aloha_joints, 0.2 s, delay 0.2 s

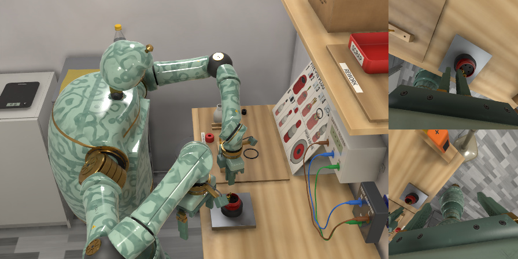R joints 136 77 -96 128 -117 138 -148, 334 -334 312, 0 0 -100, -50 -87 0, 110. L joints 108 11 -106 100 124 -88 134, 426 -1 124, -1 0 -100, 37 -93 -1, 14. Torso joints 304. Base. Camera 386 -1090 1216, -6 78 -63, 100 6 -2
[1.891, 0.197, -1.858, 1.747, 2.161, -1.543, 2.336, 0.13, 2.367, 1.340, -1.683, 2.229, -2.038, 2.406, -2.579, 1.00, 0.304, 0.000, 0.000, 0.000]

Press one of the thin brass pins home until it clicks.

[1.851, 0.136, -1.884, 1.685, 2.113, -1.495, 2.400, 0.13, 2.367, 1.341, -1.683, 2.228, -2.038, 2.405, -2.580, 1.00, 0.303, 0.000, 0.000, 0.000]
